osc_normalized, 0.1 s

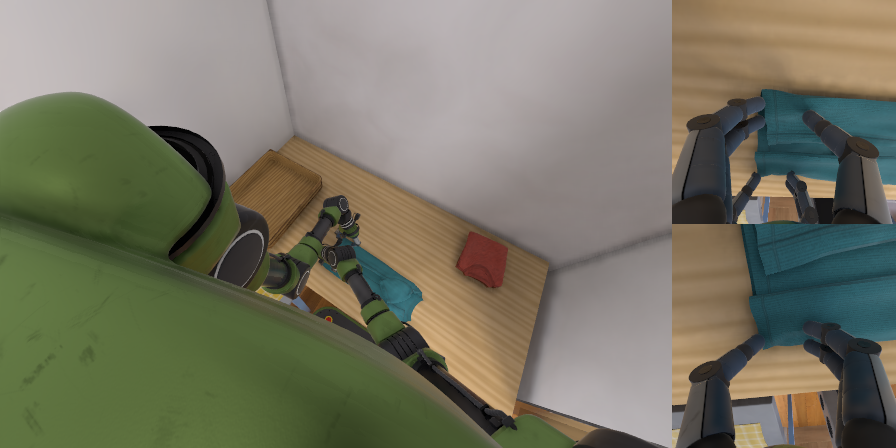R 318 226 32, 4 -1 -100, -6 -100 0, 42, tips 0 -30 145, 12 29 147, -12 29 147. L 450 213 32, -4 0 -100, -5 -100 0, 41, tips 0 29 145, 12 -29 147, -12 -29 147. Base. Camera 86 36 990, 38 25 -89, 55 -84 0

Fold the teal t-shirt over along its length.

[-0.002, 0.002, -0.013, 0.000, 0.000, 0.000, 0.33, 0.000, 0.000, 0.000, 0.000, 0.000, 0.000, 0.000, 0.000, 0.000, -0.006, -0.002, -0.007, 0.000, 0.000, 0.000, 0.34, 0.000, 0.000, 0.000, 0.000, 0.000, 0.000, 0.000, 0.000, 0.000, 0.000, 0.000, 0.000]
